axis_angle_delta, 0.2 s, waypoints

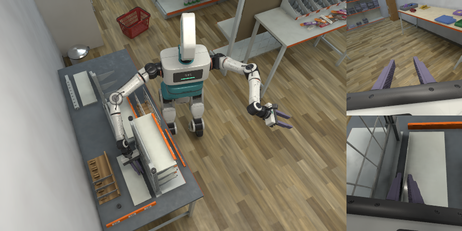R 608 -425 37, 51 31 -80, 26 -94 -21, 18. L 639 482 482, 21 86 -47, 97 -24 0, 54. Base. Camera 1249 -296 1709, -53 9 -84, 18 98 -1

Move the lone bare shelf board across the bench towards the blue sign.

right position: 0.0 0.0 0.0; gripper: 0.0
left position: 0.0 0.0 0.0; rotation: 0.10 -0.35 -0.93 0.2
base: 0.0 0.0 0.0
